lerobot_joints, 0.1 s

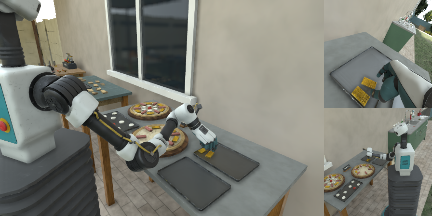R joints 17 37 85 -3 -97 103, 437 -585 58, 25 -7 -97, -30 -95 -1, 23, tips 15 20 125, 15 74 126, 6 43 74, -10 40 66, -21 39 60. Torso joints 396. Base. Camera -414 -672 585, 87 34 -36, 37 -93 0
{"j1.pos": 17.0, "j2.pos": 37.5, "j3.pos": 85.4, "j4.pos": -2.9, "j5.pos": -96.6, "j6.pos": 102.7, "grip.pos": 24, "thumb_x.pos": 15.1, "thumb_y.pos": 20.3, "thumb_z.pos": 124.6, "index_x.pos": 14.7, "index_y.pos": 73.5, "index_z.pos": 125.8, "middle_x.pos": 6.4, "middle_y.pos": 43.1, "middle_z.pos": 73.6, "ring_x.pos": -9.6, "ring_y.pos": 40.1, "ring_z.pos": 65.7, "little_x.pos": -21.1, "little_y.pos": 39.3, "little_z.pos": 59.7, "t1.pos": 395.7, "forward.pos": 0.0, "left.pos": 0.0, "turn_left.pos": 0.0}

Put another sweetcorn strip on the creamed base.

{"j1.pos": 17.0, "j2.pos": 37.4, "j3.pos": 84.3, "j4.pos": -3.3, "j5.pos": -95.9, "j6.pos": 102.6, "grip.pos": 24, "thumb_x.pos": 14.9, "thumb_y.pos": 20.1, "thumb_z.pos": 124.6, "index_x.pos": 14.5, "index_y.pos": 73.4, "index_z.pos": 125.8, "middle_x.pos": 6.3, "middle_y.pos": 43.5, "middle_z.pos": 73.7, "ring_x.pos": -9.6, "ring_y.pos": 40.4, "ring_z.pos": 65.2, "little_x.pos": -20.9, "little_y.pos": 39.2, "little_z.pos": 59.8, "t1.pos": 395.7, "forward.pos": 0.0, "left.pos": 0.2, "turn_left.pos": 0.0}
